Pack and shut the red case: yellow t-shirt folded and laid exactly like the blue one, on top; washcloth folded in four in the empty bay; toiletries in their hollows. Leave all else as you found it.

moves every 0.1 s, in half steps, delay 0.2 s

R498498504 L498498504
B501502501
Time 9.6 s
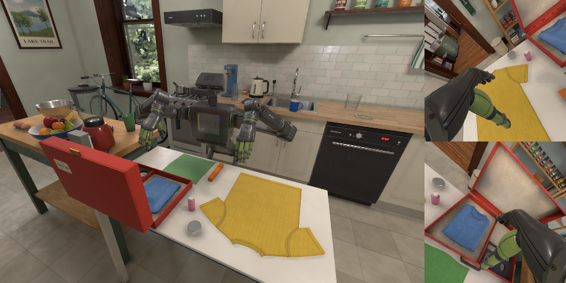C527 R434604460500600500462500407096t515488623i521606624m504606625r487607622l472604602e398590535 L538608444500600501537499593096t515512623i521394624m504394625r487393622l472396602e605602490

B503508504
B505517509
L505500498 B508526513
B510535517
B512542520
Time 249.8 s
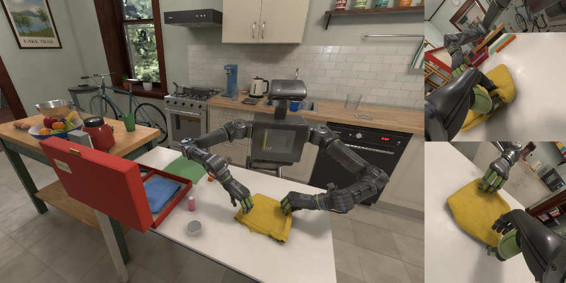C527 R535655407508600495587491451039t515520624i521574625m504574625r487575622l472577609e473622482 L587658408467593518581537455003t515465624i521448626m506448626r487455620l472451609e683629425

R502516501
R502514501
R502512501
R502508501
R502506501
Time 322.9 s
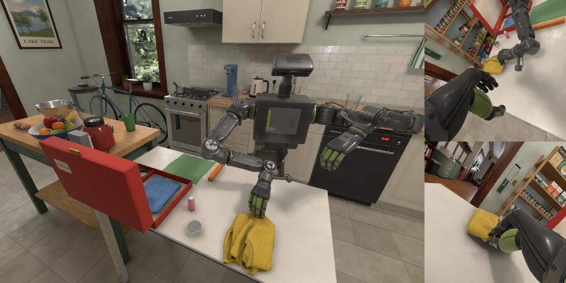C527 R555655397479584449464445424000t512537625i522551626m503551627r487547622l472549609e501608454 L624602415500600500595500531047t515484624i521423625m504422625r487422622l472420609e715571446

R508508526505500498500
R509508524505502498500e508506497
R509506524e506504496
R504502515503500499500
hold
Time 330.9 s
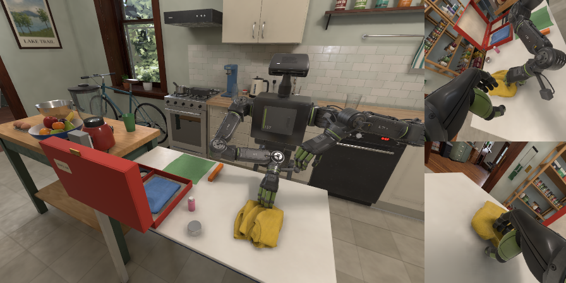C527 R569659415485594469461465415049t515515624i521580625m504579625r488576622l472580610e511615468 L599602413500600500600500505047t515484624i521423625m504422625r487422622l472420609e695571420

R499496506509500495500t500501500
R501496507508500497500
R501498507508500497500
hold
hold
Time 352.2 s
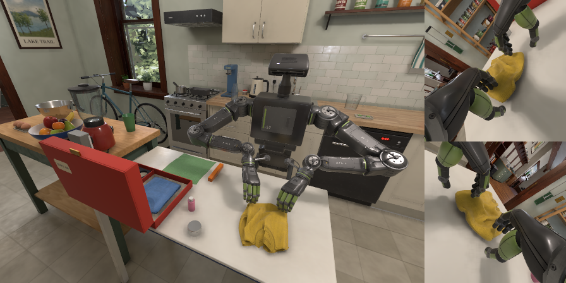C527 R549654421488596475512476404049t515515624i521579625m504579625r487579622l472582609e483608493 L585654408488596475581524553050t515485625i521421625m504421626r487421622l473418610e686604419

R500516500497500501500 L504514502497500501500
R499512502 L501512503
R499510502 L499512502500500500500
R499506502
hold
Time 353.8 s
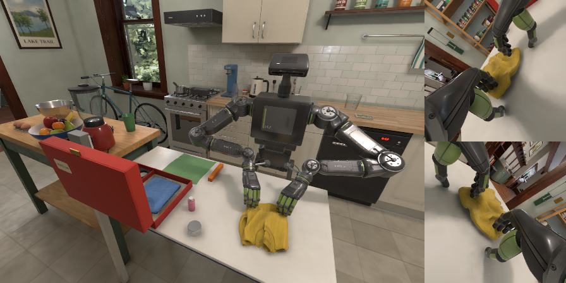C527 R549660420487595472513474404049t515515624i521579625m504579625r487579622l472582609e485611493 L586659408487595472581526552049t514485624i521421625m504421626r487421622l473418610e687607420

R502502496492500503500t500504500i500495500m500495500r500495500l501494500 L495502498491500505500t501496500i500505500m500506500r500506500l500503500
R502502496492500503500t500504500i500495500m500495500r500495500l501494500 L494502499493500506500t501496500i500505500m500506500r500506500l500503500
R500502496492500503500i500495500m500495500r500495500l500494500 L494502499494500504500t501496500i500505500m500506500r500506500l500503500
R500502496492500503500t501503500i500495500m500495500r500495500l500495500 L495502498492500503500t501496500i500505500m500506500r500506500l500503500
R500502496492500503500t500503500i500495500m500495500r500495500l500495500 L495502498492500503500t501496500i500505500m500506500r500506500l500503500
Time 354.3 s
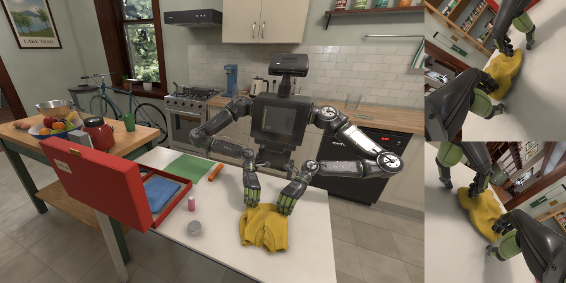C527 R549660419485593468513469406037t515520624i521572625m504572625r488572622l472573609e485613493 L585659408485593468580530551037t514480624i521428625m504429626r487428622l473423610e687609421

R502504496494500504500t500503501i500495500m500495500r500495500l500495500 L496502500492500503500t500497500i500505500m500506499r500506500l500504500
R502504496494500504500t500503501i500495500m500494500r500495500l500495500 L494502499492500503500t500497500i500505500m500506499r500506500l500504500
R500504496492500503500t501503501i500495500m500494500r500495500l500496500 L495504498494500504500t500497500i500505500m500505500r500506500l500504500
R500504496492500503500t501505500i500495500m500494500r500495500l500496500 L496504498494500504500t501497500i500505500m500504500r500506500l500505500
R500504496492500503500t501505500i500495500m500494500r500495500l500496500 L496504500492500503500t501497501i500505500m500505500r500506500l500505500
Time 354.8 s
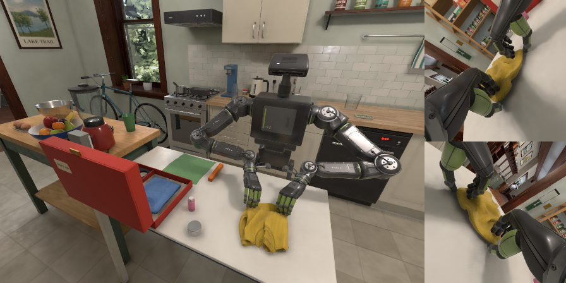C527 R550660417482590461515463408022t514527624i521564625m504564626r488563622l472564609e487615493 L584659407482590461580537548021t514473624i521436625m504439625r487439622l473429610e686611422

R500504496492502503500t501505500i500495500m500494500r500495500l500496500 L494504499492498503500t501497501i500506500m500505500r500506499l500505500e494508499
R502504496492500503500t501504500i500494500m500494500r500495500l500495500 L495504498494498504500t501497501i500506500m500505500r500506499l500506500
R502504496494500504500t501504500i500494500m500494499r500495500l500495500 L495504498494500504500t501496500i500506500m500505500r500506500l500506500
R502504496494500504500t501504500i500493499m500493499r500495500l500495500e504504495 L496506500492500503500t501495500i500507499m500505500r500505500l500506500
R500506496492500503500t501505500i500493499m500493499r500495500l500495500e506504496 L496506500492500503500t501495500i500507499m500506500l500506500
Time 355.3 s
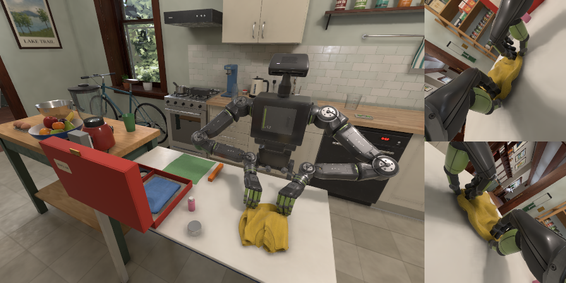C527 R550661415479587455516457411006t514534624i521556626m504555626r487556622l472557609e488617494 L582660406480587455578542546007t514467624i521444626m504446625r487448621l472436610e685613423

R500506496t501501500i500493498r500494500l501495500 L496506498495500502500t501497500i500507498m500506499l500506500
R499508497t502517494i499489496m501493496 L497506497497500501500t503483494i499511496m501507496l500509500
Rt505534484i498481491m502488493 Lt505466484i498520491m501512493
Rt508547473i497474487m502484491l500499500 Lt508454473i496526486m502516491
Rt508545474 Lm502516491
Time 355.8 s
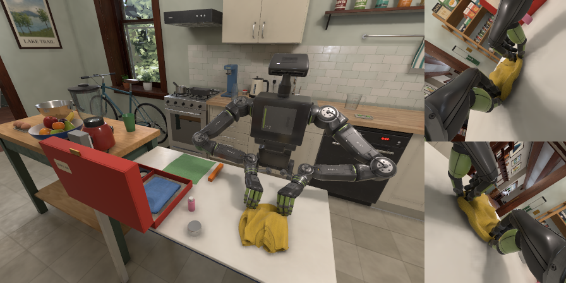C527 R551661414478584450517453413002t514534625i522551626m503551627r487548622l472550609e489618493 L581660405477584450577547544001t513465625i522449626m504449627r487453621l472445610e685615424

R497504501i498474486 Li497527486
Ri497473486
hold
Rt508543474
hold
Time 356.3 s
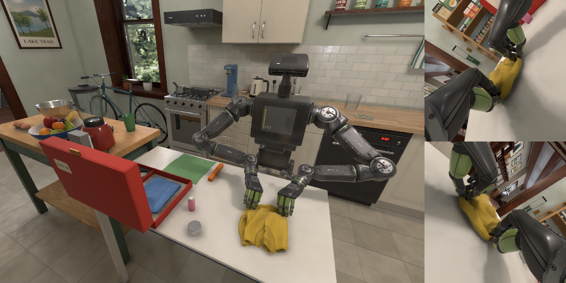C527 R550661414478584450517453413000t513539624i522551626m504552627r487547622l472549609e489618493 L581660405477584450577547543000t514462624i522450626m505448627r487453621l472451610e685615424

Rm502483490
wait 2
R497492501 L499492497503500499500
R496482500504500500500 L498482495505500498500
R494474499505500498500 L497474492505500498500
R496472500505502498500t507537480i497477489m503485492 L498472490505500498500t507462480i496523489m500515492
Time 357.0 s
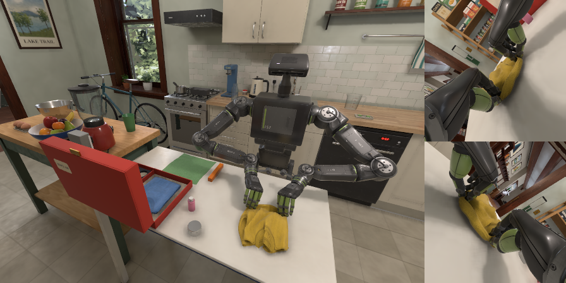C527 R550660414478584451517454413000t513540624i522550626m502552627r487547622l472549609e489618493 L581659405477584451577546544000t514462624i522450626m505448627r487453621l472451610e685615424

R497472501505500498500t506530486i497482492m503487494 L499472493505500498500t505469485i497519491m500513493
R500472500503500497500t505522491i498486494m502489495 L499472493503500497500t504477491i497514494m499511495
R498472499503500497500 L499472493503500497500
R497472501505500498500t504522491 L499472493505500498500m503510495
R496472500505500498500 L499472493505500498500t506477491
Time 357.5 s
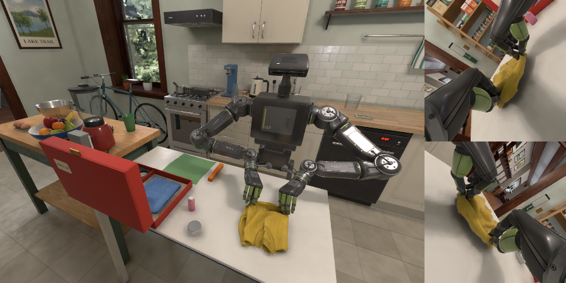C527 R549654413479587455515458411000t513539624i523549625m504552628r487547622l472549609e487614492 L581653402479587455578542546000t511462624i517449626m502449627r487453621l472451610e685610421

R497472501505500498500t505523491e493476490 L498472495503500497500
R497472501505500498500 L499472493503500497500
R497474501 L499474493505500498500
R497484501503500499500 L499482497
hold
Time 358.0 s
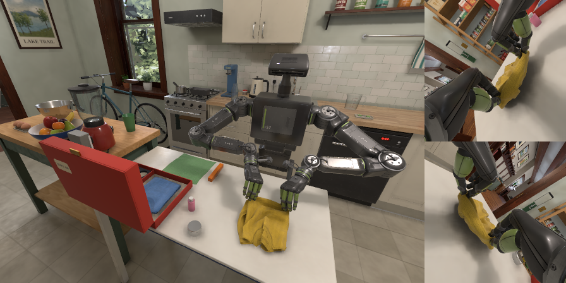C527 R549647413481590460514462409000t512538624i523548625m502551627r487547622l472549609e485608490 L581646400481589459579538548000t511463624i517449626m505448627r487453621l472451610e684605418

hold
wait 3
R499482497503500499500 L497484497503500499500
R498468495505500498500 L495468491506500496500
R497462492506498496500 L494462489506500496500e492466483
R495462491508500497500 L496462489508500497500
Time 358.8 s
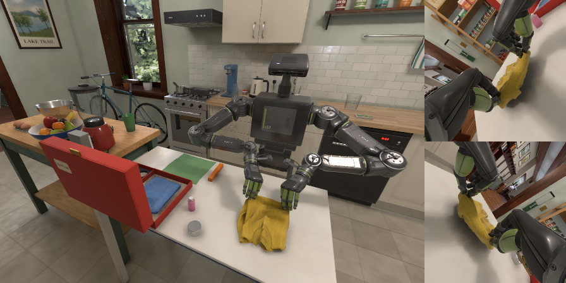C527 R548645413482590461514463408000t512538624i523548625m502551627r487547622l472549609e485606489 L580644399482590461579537549000t512463624i517449626m505448627r487453621l472451610e684603417

R494462493508500497500 L496462489508500497500
R497462492506500496500 L494462489506500496500
R497464492508500497500e494466489 L494462489506500496500
R497464492508500497500 L494462489508500497500
R494462493508500497500 L495464491508500497500
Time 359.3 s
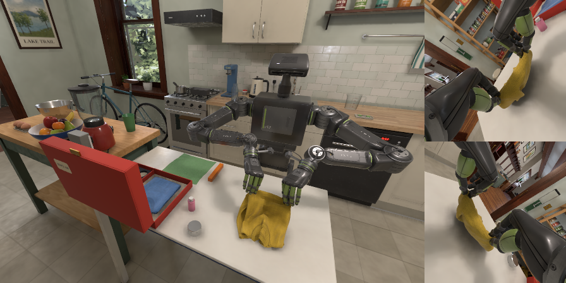C527 R547635410485593467513469406000t512538624i523548625m502551627r487547622l472549609e484599486 L579634396485593467580531551000t512463624i517449626m505448627r487453621l472451610e682595414

R494462493506500496500 L494462489506500496500
R495464491506500496500 L494464489506500496500
R494468489506500496500 L494468489506500496500
R494468489506500496500 L492468488506500496500
R492468488508500497500 L493468486508498497500
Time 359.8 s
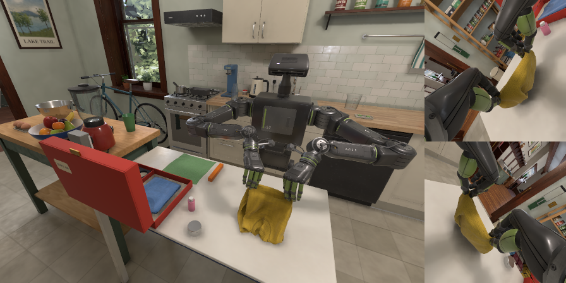C527 R546627408487596473512475404000t512538624i523548625m502551627r487547622l472549609e483592484 L578626393488596473581525553000t512463624i517449626m505448627r487453621l472451610e680589411

R492468488505500498500 L492468488508498497500
R492468488505500498500 L494468489505500498500
R494468489506500496500 L495466487505500498500
R494466489506500496500 L493468486506500496500
R492468488506500496500 L492468488506500496500
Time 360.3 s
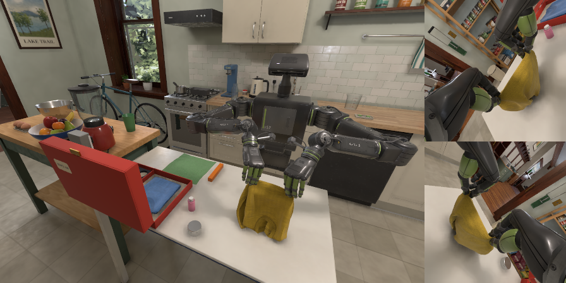C527 R544618404491598480511481402000t512538624i523548625m502551627r487547622l472549609e484586482 L576617389491598480582519555000t512463624i517449626m505448627r487453621l472451610e676584409

R492468488505500498500 L492468488505500498500
R494468489507498499500 L494468489505500498500
R494468489508500497500e507474490 L494468489506500496500e484478493
R492468488506500496500e502482495 L494468489506500496500e483476495
R494470489505500498500e507482490 L494470489506500496500
